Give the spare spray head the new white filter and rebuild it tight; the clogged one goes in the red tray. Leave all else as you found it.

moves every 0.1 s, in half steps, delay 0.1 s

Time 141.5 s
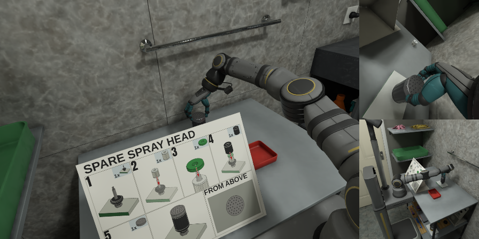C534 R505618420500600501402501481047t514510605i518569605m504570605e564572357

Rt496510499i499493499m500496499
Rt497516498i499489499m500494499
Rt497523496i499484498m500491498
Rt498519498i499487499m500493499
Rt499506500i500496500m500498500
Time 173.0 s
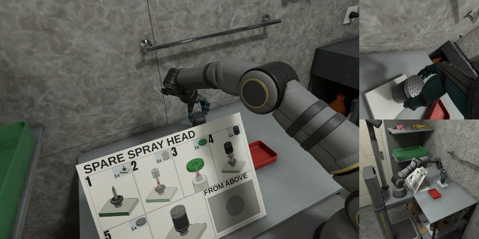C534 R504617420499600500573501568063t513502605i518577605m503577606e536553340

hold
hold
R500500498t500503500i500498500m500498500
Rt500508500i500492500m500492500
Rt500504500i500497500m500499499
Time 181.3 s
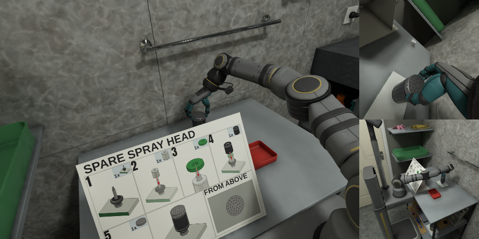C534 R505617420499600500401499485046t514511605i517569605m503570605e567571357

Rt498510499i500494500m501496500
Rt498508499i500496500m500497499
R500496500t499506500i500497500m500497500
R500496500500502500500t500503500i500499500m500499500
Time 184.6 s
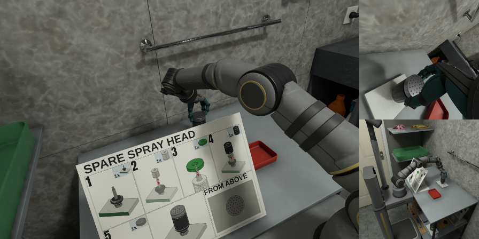C534 R504617420500600500574500567055t513505605i518573605m503573606e536554340

Rt503541489i499472495m500485498
R502498500500498500500t504540486i499472493m500486497
R502498500500486500500t504541484i499469491m501483496
R502496500500466500500t504536487i499473493m501485497
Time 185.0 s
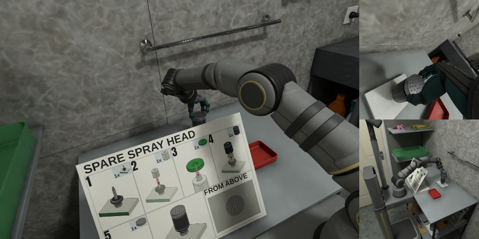C534 R504617420500600500574500568045t512512605i518570605m503570605e536554340

R502496500500434500500t503530491i499477495m501488498
R502496500500404500500t502523495i499483497m501492499e563420479
R502496498500384502500t502516498i499489499m501495500
R502496498500376502500t501511499i500492500m501497500
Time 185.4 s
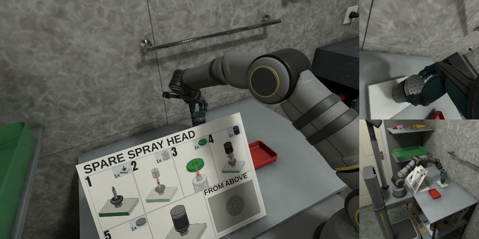C534 R505617420501600499548500588045t512511604i518568605m502569605e541544338

R503498496500374502500t501508499i500494500m501498500
R501500496500374502500t500506500i500495500m501498500
R500502498500374502500t500507500i499493500
R500500498500374502500t500512499i499489499m501494500e639570571
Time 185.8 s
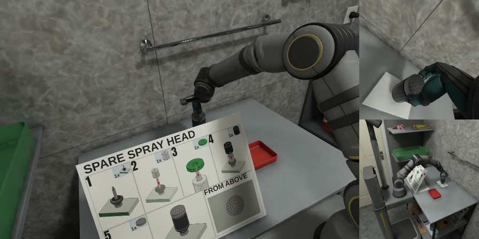C534 R505617419501600499475501597047t513511604i518570605m503571605e557537338

R502498500500374502500t502521497i499483498m501491499
R502494502497374504500t504530493i500478496m501487498
R504494503497374504500
R504494503497378504500t504528494i499481497m501490498
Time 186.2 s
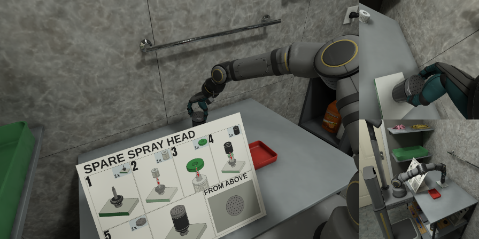C534 R505617419502600500416502553046t512511605i518568606m503570605e577551350

R502496500499394504500t502524495i499485497m501492498
R502496498497418504500t501519497i498488498m501494499
R503496496498450502500t499514498i499491499m501496499
Rt498511498i499492499m501497499
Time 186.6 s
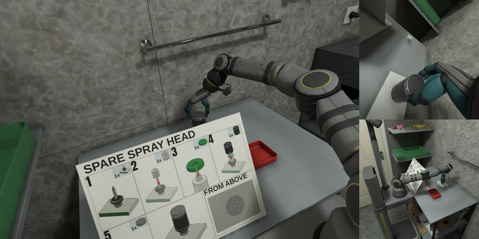C534 R505617420500600501400500491046t515510605i518568605m503569605e570569357

Rt498509499i499493499
Rt499511499
R502496498t500516498i499489499m500494499
Rt501515498i499490499m500495499
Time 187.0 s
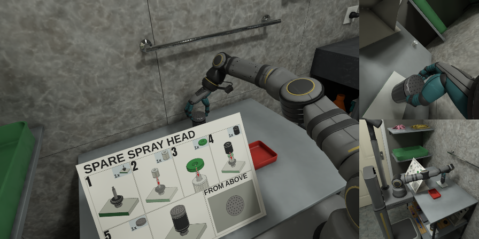C534 R505617420500600500402500481047t513510604i518569605m503570605e564572357

Rt500505500i500497500m500498500
R502494498500502500500t500499500i500501500m500501500
Rt500498500i500502500m501502500
R502496500500504500500t500498500i500502500m501502500
R500498500500516500500t500497500i500502500m501502500
R500498500500534500500t500494500i500505500m500505500
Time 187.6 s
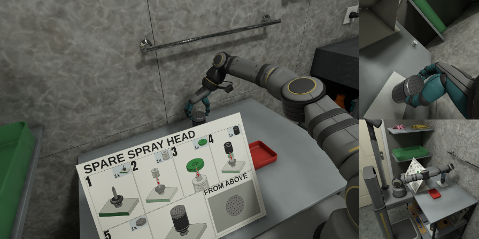C534 R505616420500600500402500482052t513508605i518572605m503572605e565571357

R500498500500566500500t500494500i500507500m500506500
R500498498500596500500i500504500m500504500e586420474
R501500496500616502500
R499502496500624502500
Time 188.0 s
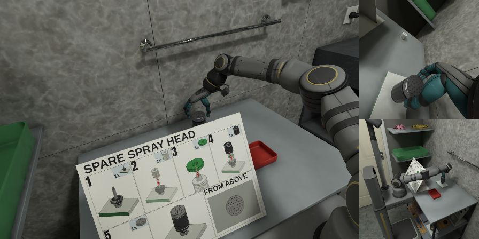C534 R505616420502600500401502516063t513502605i518578606m504577605e576563355

R499504496502624500500
R498502498502624500500
R500496500502626500500
R501490504502626502500e374456437
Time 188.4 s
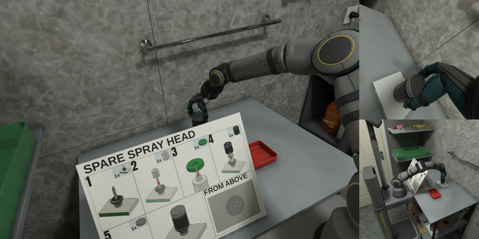C534 R505618419502600499438502578064t513501605i518577605m504577605e570542345

R499488506504626501500e386492458
R499490506504626499500e402522481
R497494504503626496500
R498496502503624496500
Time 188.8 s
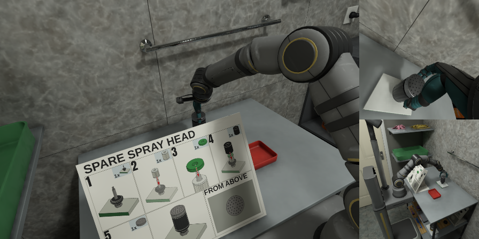C534 R505617419499600499508502600064t513501605i518577605m504577605e550538337

R498498500501606496500
R498500498500582498500
R498500498500548498500
hold
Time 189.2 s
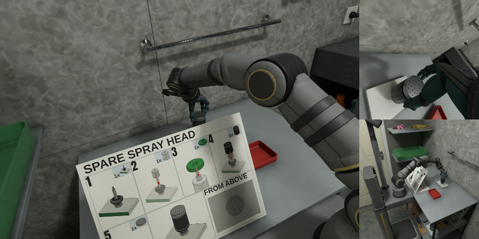C534 R505616420499600500567501574064t513501605i518577605m504577605e538550340

hold
hold
hold
Rt500505500i500495500m500495500
R500502500t500510500i500490500m500490500
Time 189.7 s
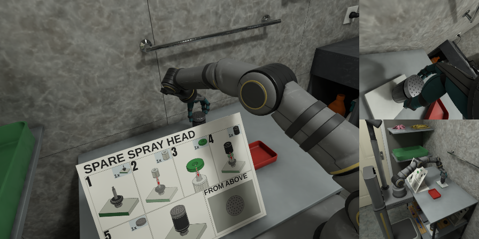C534 R504616420500600500574500568064t513501605i518577605m504577605e536554340

Rt500511500i500494500m500496499
Rt500501500i500501500m500499500
Rt500502500i500498500m500498500
R502498498500498500500t501518498i499486499m500491499
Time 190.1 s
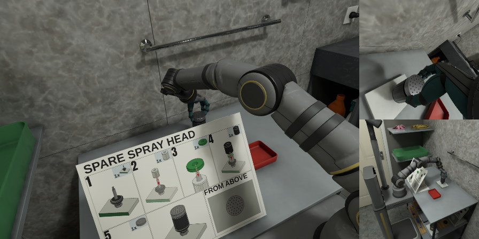C534 R504617420500600500574500568052t513508605i518573606m504572605e536554341

R502498500500486500500t503535491i499475496m500486497
R502498498500468500500t504542485i499470493m500484496
R502498498500436500500t503539487i499473494
R502498498500406500500t502535489i499475495m501485497
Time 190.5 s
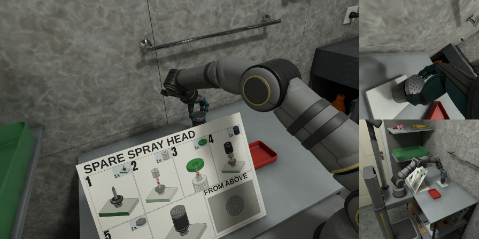C534 R504617420500600500565500576045t514512605i518570605m503570605e537551340

R502496498500386500500t501529492i499479496m501488498
R502498498498378500500t500521496i499485498m501491499
R502498498498376502500t499515498i499489499m501493499e598464511
R502500498498376502500t499511498i499492499m501494499
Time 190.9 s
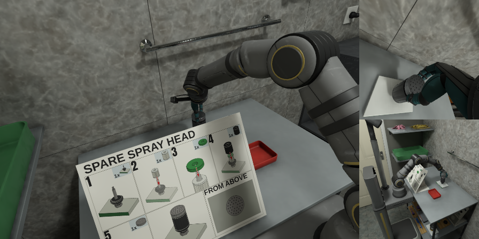C534 R504617419501600499505501600046t513511605i518570605m503569605e547539336

R502502498500376502500t499508499i500494500m501495500
R502500498500376502500t499506500i500495500m501496500
R502498500500376502500t500507500i500493500m501495500
R504496503499376504500t501514498i499490499m501492499
